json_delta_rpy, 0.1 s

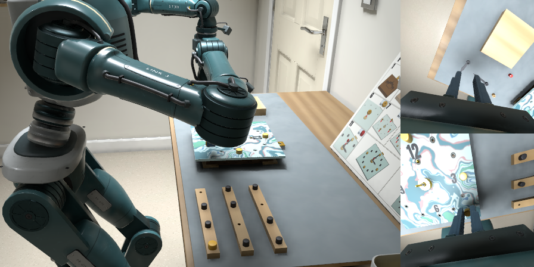R 333 -71 77, 0 0 -100, 1 -100 0, 14. L 374 371 121, 0 0 -100, 27 -96 0, 28. Base. Camera 218 -958 498, 9 91 -41, 99 -10 0

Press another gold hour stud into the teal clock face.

{"right": {"position": {"x": -1.8, "y": 20.0, "z": -2.0}, "grip": 0.09}}
